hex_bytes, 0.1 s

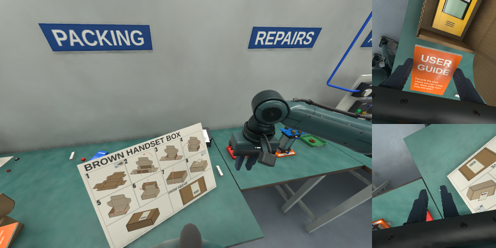R 182 333 249, 0 100 1, -100 0 -2, 24. L -523 409 66, 0 98 18, -35 -16 92, 74. Base. Camera 554, 0 57 82, 100 0 0

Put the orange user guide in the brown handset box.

800800800800800800C8792081182686F7B282458B800800800
